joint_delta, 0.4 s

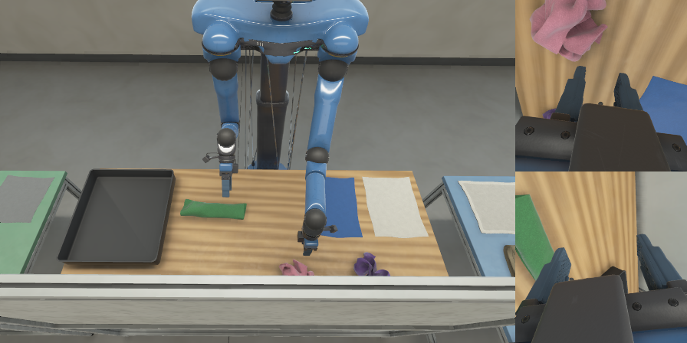R joints -3 -9 145 -2 -91 -88, 464 -203 246, 70 0 -71, 71 0 70, 84. L joints -9 38 69 -1 -100 -81, 671 125 145, 13 0 -99, -99 1 -13, 38. Torso joints 756. Base. Camera 1026 -81 1278, -54 0 -84, -1 100 1

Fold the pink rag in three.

R502499502501504499500 L500503496498502499497 B500500500
